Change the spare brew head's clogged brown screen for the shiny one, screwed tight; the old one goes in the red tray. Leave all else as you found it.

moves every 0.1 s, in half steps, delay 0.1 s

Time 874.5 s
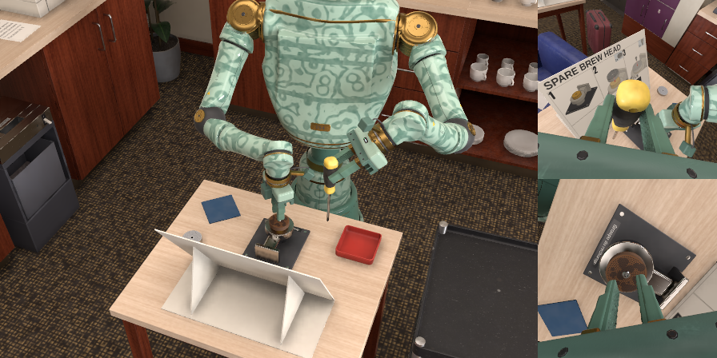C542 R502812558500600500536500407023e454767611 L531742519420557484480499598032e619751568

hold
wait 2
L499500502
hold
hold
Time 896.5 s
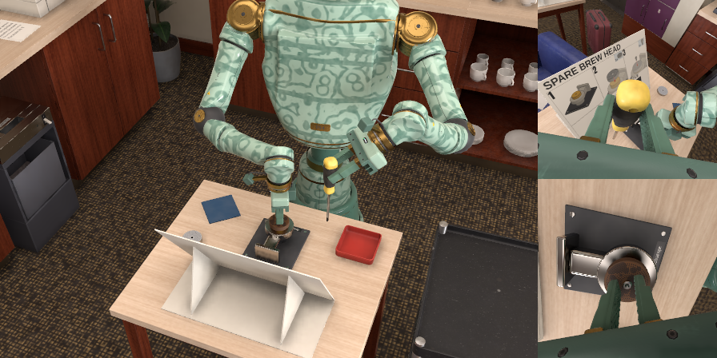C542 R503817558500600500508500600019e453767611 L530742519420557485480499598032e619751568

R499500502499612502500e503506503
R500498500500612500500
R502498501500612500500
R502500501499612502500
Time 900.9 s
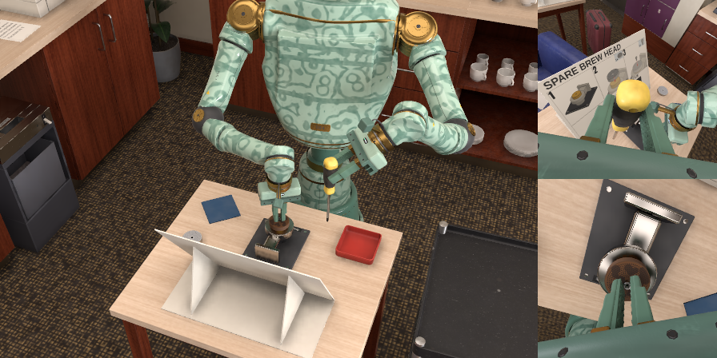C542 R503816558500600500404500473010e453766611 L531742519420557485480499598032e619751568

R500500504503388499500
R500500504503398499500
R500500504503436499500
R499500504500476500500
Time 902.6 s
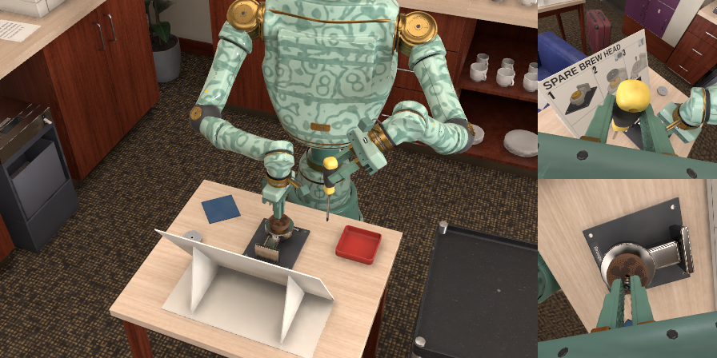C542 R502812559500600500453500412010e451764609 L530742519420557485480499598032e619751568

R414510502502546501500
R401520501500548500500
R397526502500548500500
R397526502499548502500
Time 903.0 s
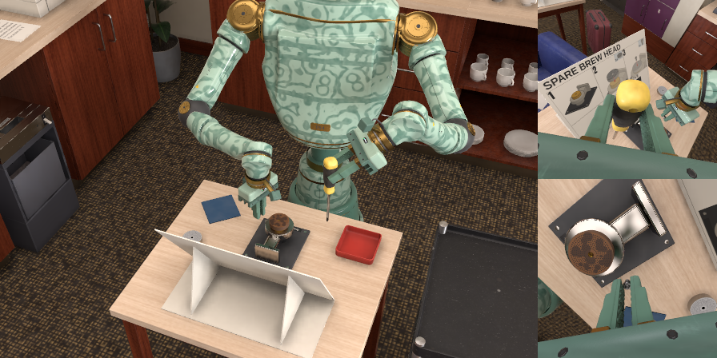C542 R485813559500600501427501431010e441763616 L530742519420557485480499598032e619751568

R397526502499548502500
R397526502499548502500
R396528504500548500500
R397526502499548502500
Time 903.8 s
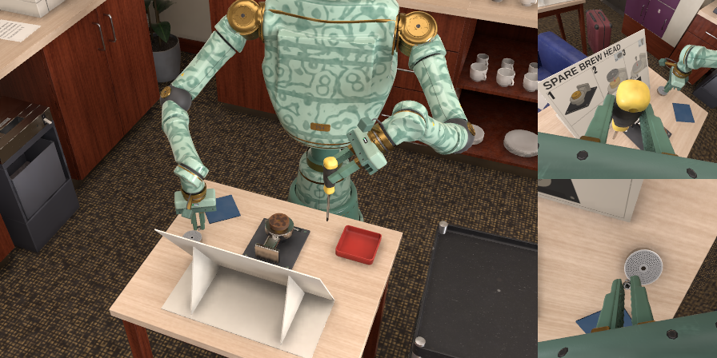C542 R442825559500600501400500495010e428760629 L530742520420557484480499598032e619751568

R493514502500510500500
R500504500
hold
hold
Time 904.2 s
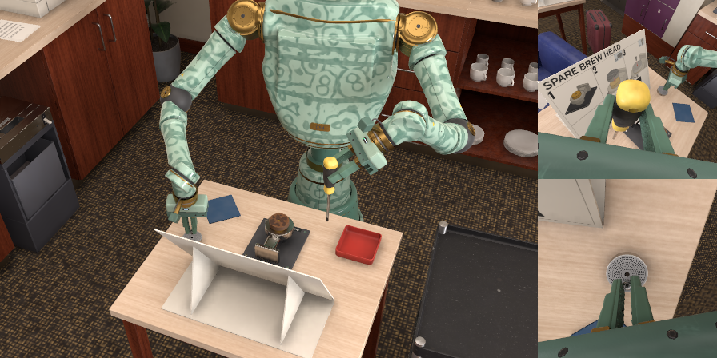C542 R438828559500600501400500506010e428761629 L530742519420557485480499598032e619751568

hold
R500504500
R500508500
R500510500
R501510498
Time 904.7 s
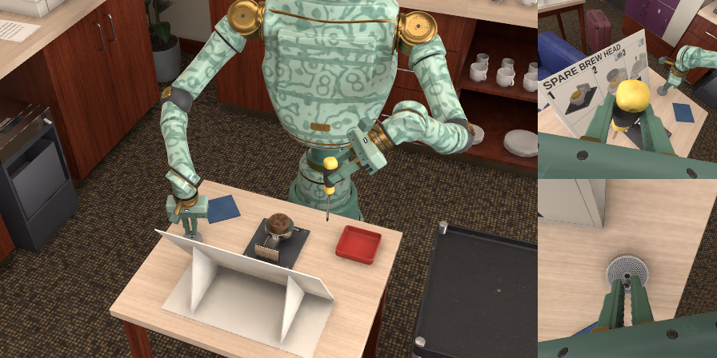C542 R438829558500600501400500505010e429761629 L530742520420557485480499598032e619751568

R501510498
R500510500
R499512502
R499512502
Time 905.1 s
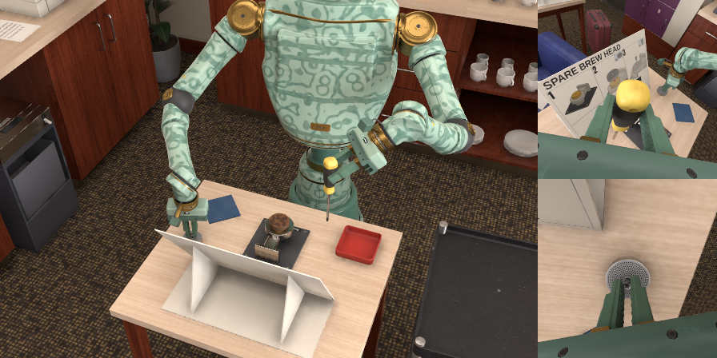C542 R438831558500600501400500505010e430762628 L530742519420557485480499598032e619751568

R500510500
R500506500
hold
hold
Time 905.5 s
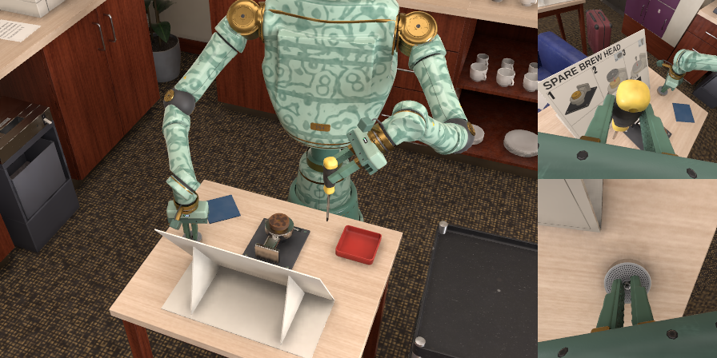C542 R438834558500600501400500505010e431763628 L530742520420557485480499598032e619751568

R500484500498500499512e498502506
R504468500497500501520
R525458501491496501500
R551454500484492498509
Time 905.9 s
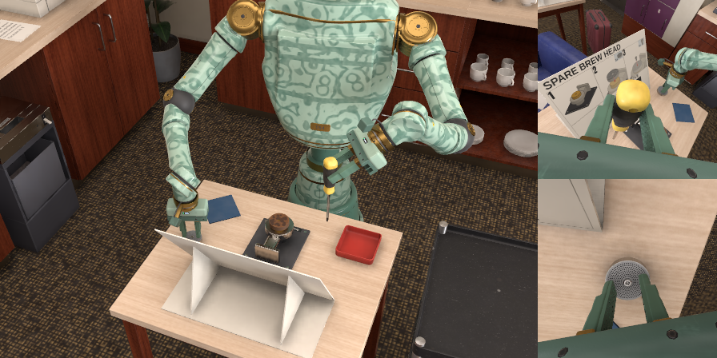C542 R438830558500600500400500505030e430763629 L530742519420557485480499598032e619751568

R577458499480492497500
R599464499477490498509
R609470500477490498500
R610468498475490497510
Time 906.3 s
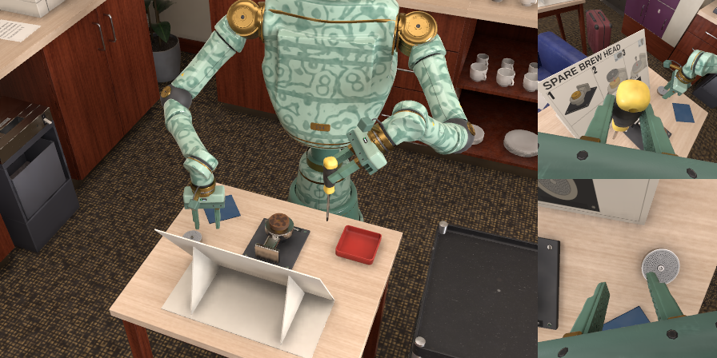C542 R454822558501599485400501499048e428763634 L530742520420557485480499598032e619751568

R608468498475488497500
R610468498475488497509
R607468500477490498500e538532495
R607468500475490497508
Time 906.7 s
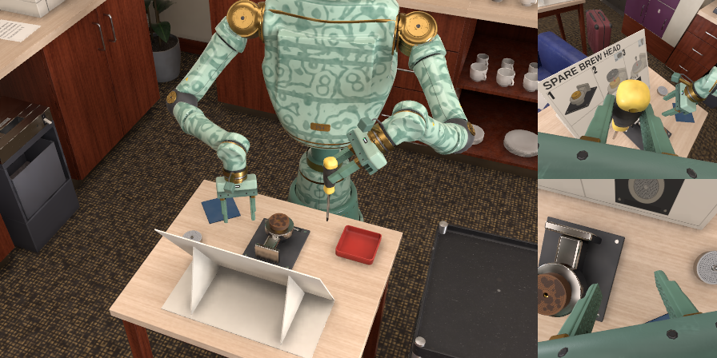C542 R477815557504595468400501490067e432768634 L530742520420557485480499598032e619751568

R603470498475490497500
R594476499477490498500
R564492500484492498500
R532506501490494498500
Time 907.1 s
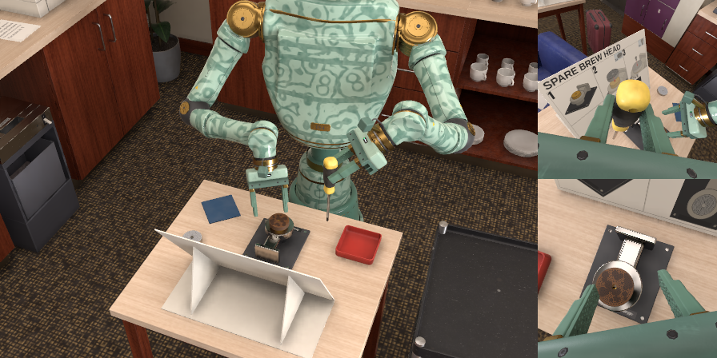C542 R499809557508588453401500483075e442774632 L530742520420557485480499598032e619751568

R511508500494496498500
R502504501
hold
hold
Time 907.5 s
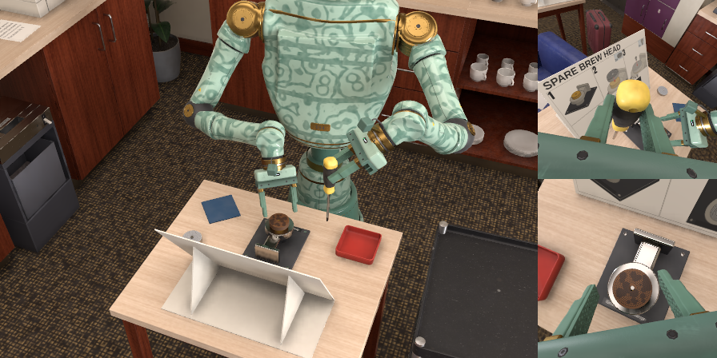C542 R503810557511585449402500480075e443775632 L530742520420557485480499598032e619751568

R500508500
R498520499
R497530501
R497532501
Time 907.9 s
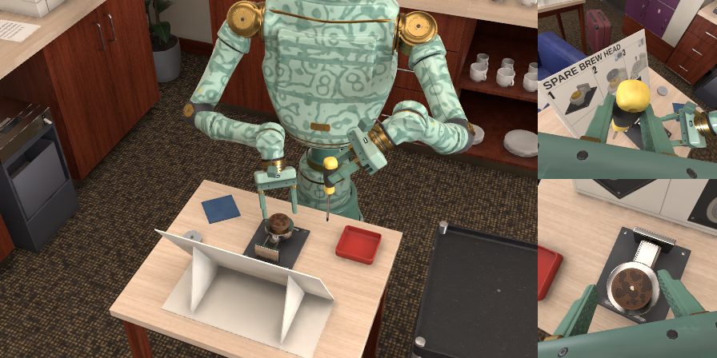C542 R503812557511585449402500480075e443776633 L530742520420557485480499598032e619751568

R498528499
R500522500
R501512503
R501504503
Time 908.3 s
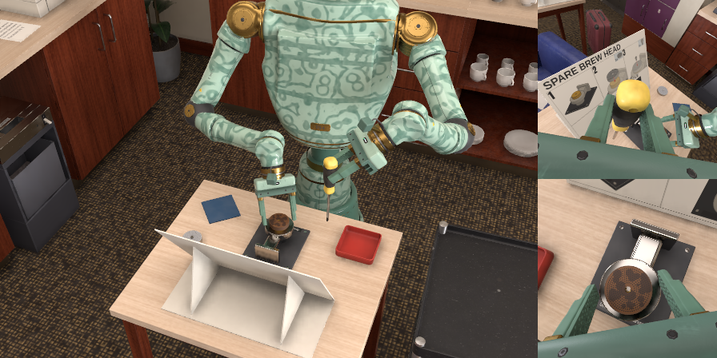C542 R502819557511585449402500480075e443776634 L530742520420557485480499598032e619751568

hold
hold
R500498500500500500475
hold
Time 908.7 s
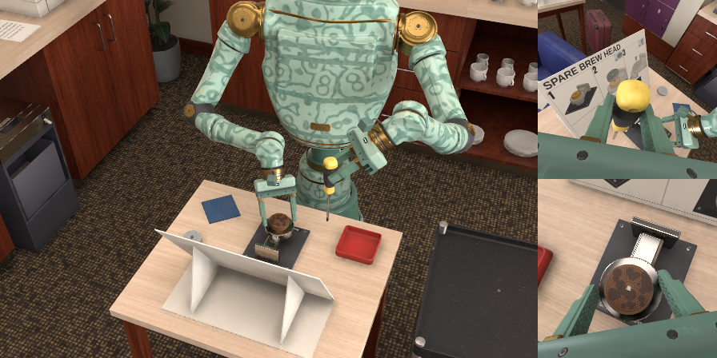C542 R502819557511585449402500480069e443776634 L530742520420557485480499598032e619751568

hold
R499500502
hold
R499500502500500500490
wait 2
R500482500
R504466500500498500500e504500495
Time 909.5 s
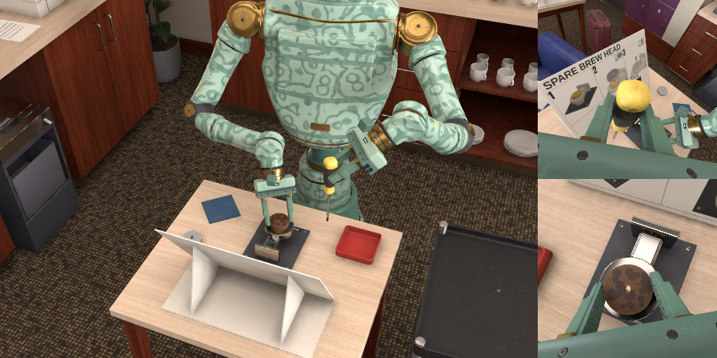C542 R502819557511585449402500480056e443776634 L530742519420557485480499598032e619751568

R529462496500492500500
R558468494500486500500
R578480491499480502500
R586494487500476500500
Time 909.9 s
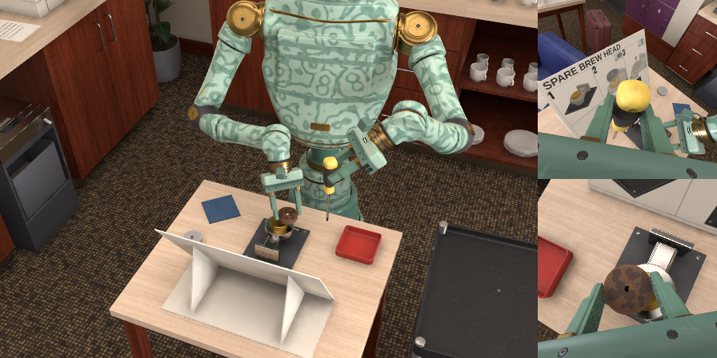C542 R510812556514585450404500473056e447777631 L530742520420557484480499598032e619751568

R581504488500470500500
R576510490499464497500
R572512491499468497500
R577510488499474497500e547500471
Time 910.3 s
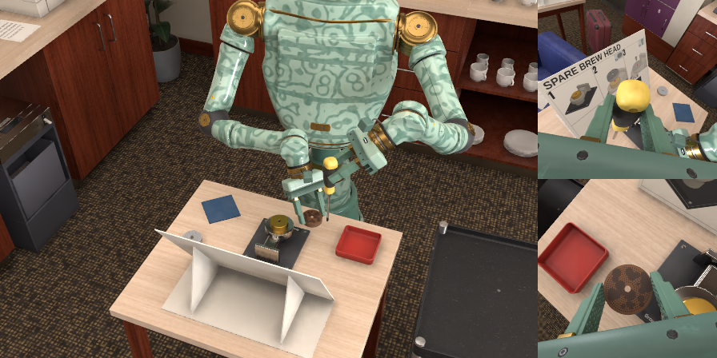C542 R528813553525585454412500452056e455776622 L530742520420557484480499598032e619751568

R591510485500484500500
R603508481
R605508482
R597510485498500499500
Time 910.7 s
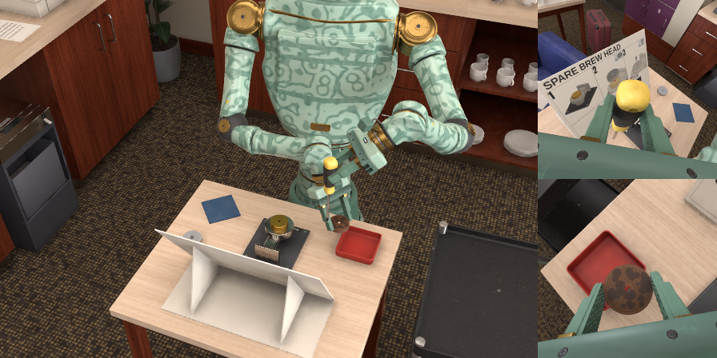C542 R548816550529586457417500444056e470776615 L531742519420557484480499598032e619751568

R566514490
R532518495
R511514498
hold
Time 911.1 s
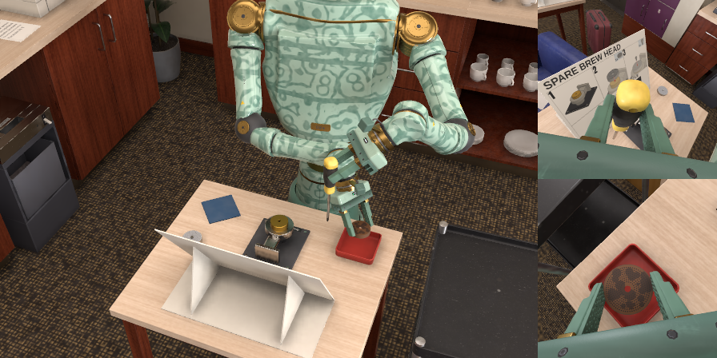C542 R560819548529585457417500444056e483774611 L531742519420557485480499598032e619751568

hold
hold
R497512501
R498528499500498500500
R498544499
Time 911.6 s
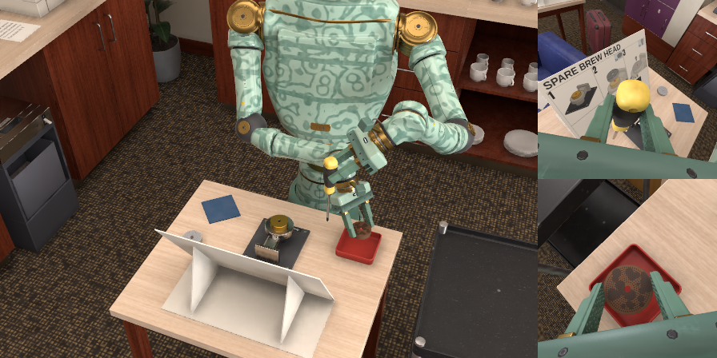C542 R560821548530585457417500444056e484774612 L531742520420557485480499598032e619751568

R498552499
R498548499
R500536500
R499524502
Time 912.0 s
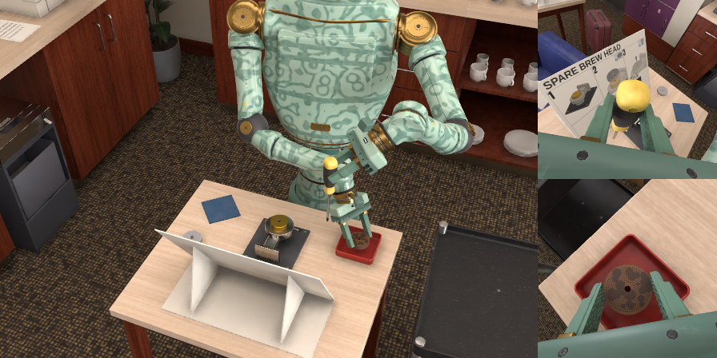C542 R560831547530585457418500443056e485775613 L531742519420557485480499598032e619751568

R499516502
hold
R499502502500500500511
hold
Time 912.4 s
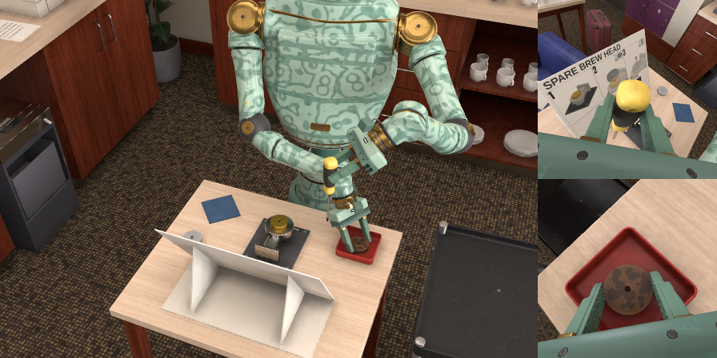C542 R560835547530585457418500443056e486775613 L530742519420557485480499598032e619751568

hold
hold
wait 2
R500482500e500504504
R500466500500502500500e495502502
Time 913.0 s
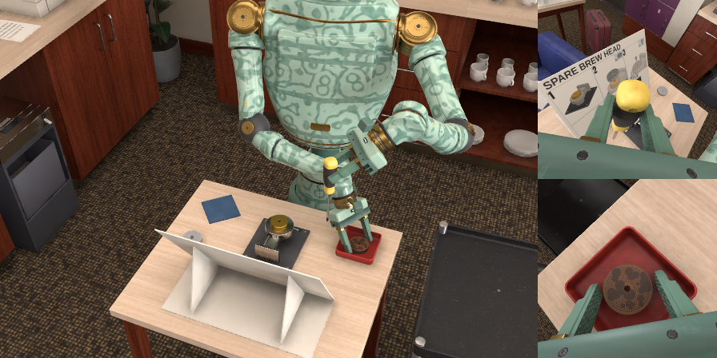C542 R560835547530585457418500443067e486776613 L531742519420557485480499598032e619751568

R491450501500504500500e485500499
R476442502500508500500
R445448505500510500500
R414460508500512500503
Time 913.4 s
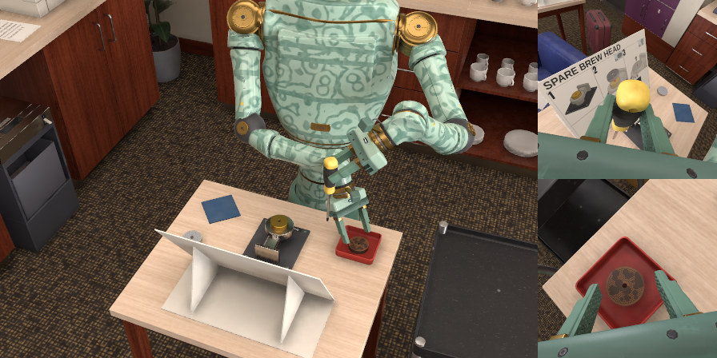C542 R556824548529585456416500446067e482776614 L531742519419557485480499598032e619752568

R396468510500514500500
R390470510500514500500
R390472510502514501500e420498532
R390472510502514501500e423496535
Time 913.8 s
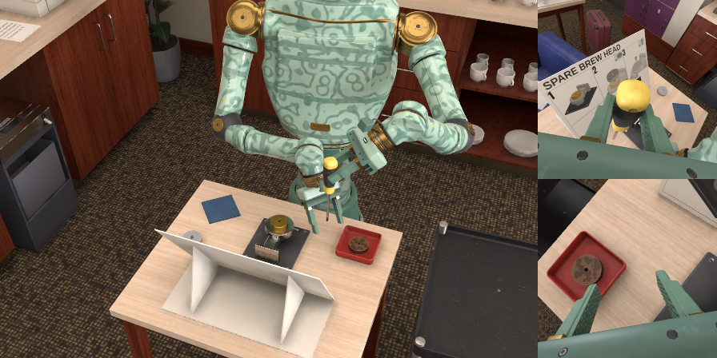C542 R534816550524585453411500455070e465777618 L530742520419557485480499598032e619752568

R390474510500514500500
R390478510500514500500
R390482510502514501500
R389486512501516503503
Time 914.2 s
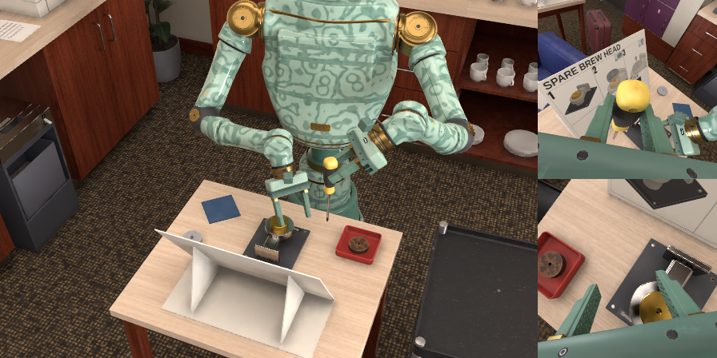C542 R510811552520585451407501464070e448775625 L530742520419557485480499598032e619752568

R389498512499526502500e441484548
R388510514500536500500e454490553
R388522514502540501500e461490554
R388530514502540501500e466488551
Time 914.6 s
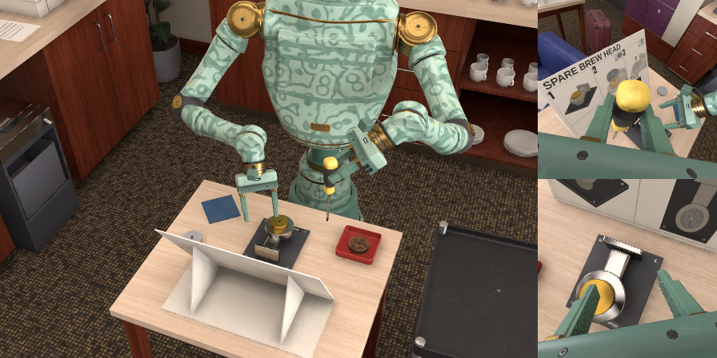C542 R486811554509585448401501484073e435771635 L530742520420557485480499598032e619752568

R390534514499540502500e469490548
R387534515499540502500e473488543
R387530511499538502503e476486536
R388524507499534502500e477482528
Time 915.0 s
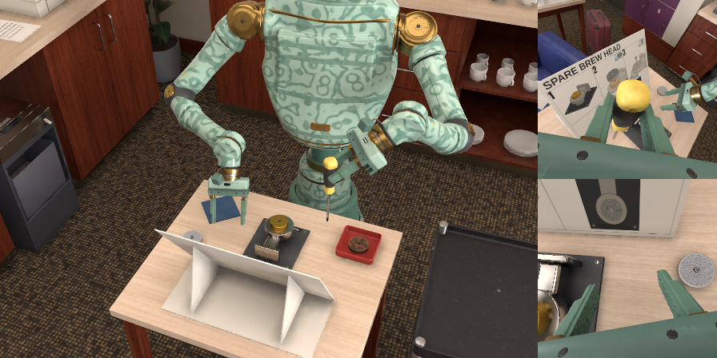C542 R462819557493585448401500514073e428768646 L530742520420557485480499598032e619752568

R390522503500532500500e480484520
R399520501500528500500
R432520498501520503500
R464520499501514503500
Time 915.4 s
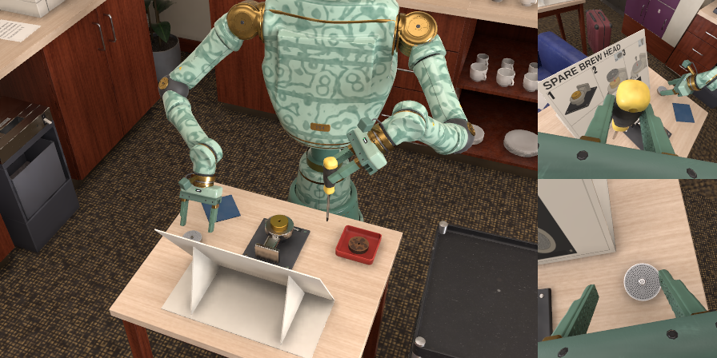C542 R440823557482585451406501535076e424765650 L530742520420557485480499598032e619752568

R489514500
hold
hold
hold
R501510503
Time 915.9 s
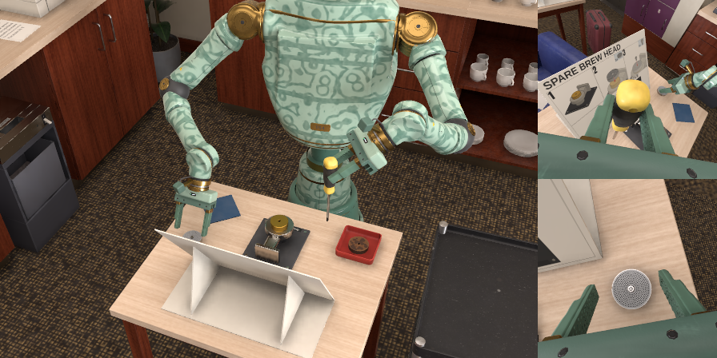C542 R437826557480585452408500539076e424765650 L530742520420557485480499598032e619752568

R501520503
R499530502
R499534502
R502530501
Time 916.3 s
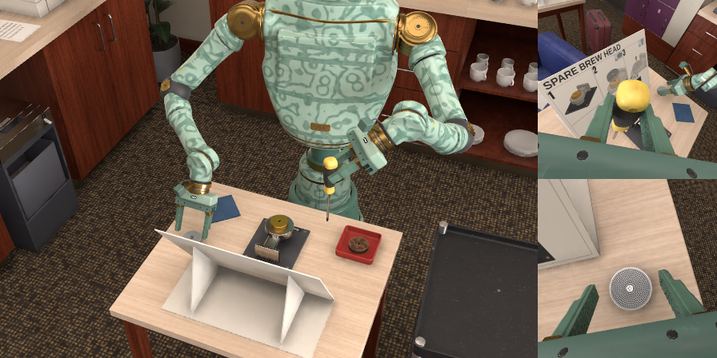C542 R437830557480585452408500539076e425767650 L530742520420557485480499598032e619752568

R502522501
R499512502
hold
hold
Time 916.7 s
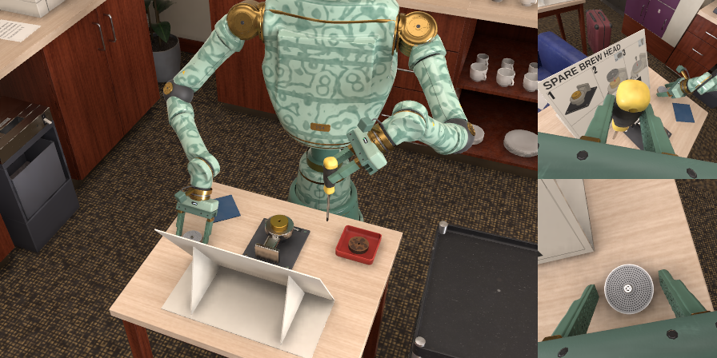C542 R437835557480585452408500539076e427768650 L530742519420557485480499598032e619752568

R500500500500500500474
hold
hold
hold
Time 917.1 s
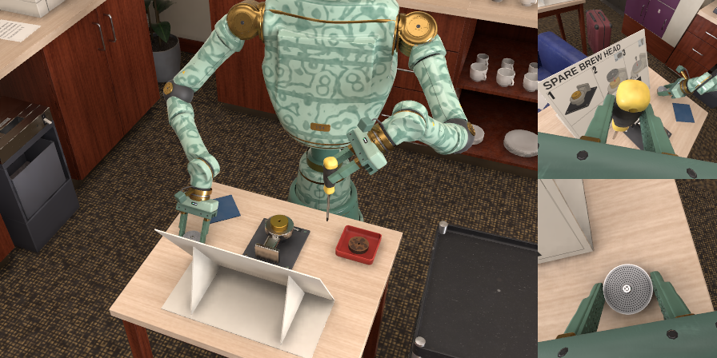C542 R437835557480585452408500539057e427768650 L530742520420557485480499598032e619752568

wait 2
R502482501498500499490
R504466500
R523452500500490500500
R548442499500478500500
